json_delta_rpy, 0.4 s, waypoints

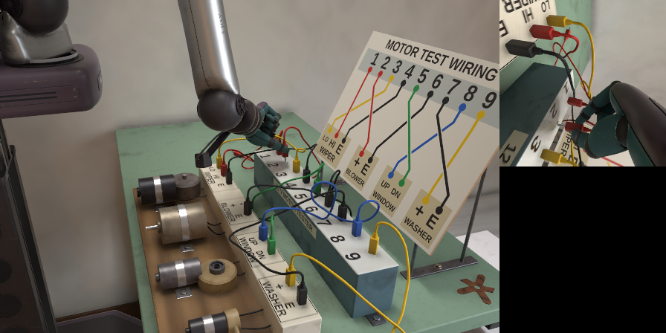R 497 -143 128, 81 -2 -59, 2 100 0, 0, tips 16 37 124, 17 58 126, 7 45 63, -10 43 56, -22 42 51. Base. Camera 148 -930 489, 30 85 -43, 94 -33 0

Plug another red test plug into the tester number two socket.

{"arm": {"position": {"x": 8.4, "y": 0.4, "z": -1.2}, "rotation": {"roll": -0.1, "pitch": -0.2, "yaw": 0.0}, "thumb": {"thumb_x": 1.6, "thumb_y": 16.2, "thumb_z": -5.8}, "index": {"index_x": 1.7, "index_y": -16.9, "index_z": -7.0}, "middle": {"middle_x": -0.1, "middle_y": 0.5, "middle_z": -0.6}, "ring": {"ring_x": 0.1, "ring_y": 0.2, "ring_z": -0.4}, "little": {"little_x": -0.1, "little_y": -0.1, "little_z": -0.7}}, "base": {"forward": 0.0, "left": -0.1, "turn_left": 0.0}}
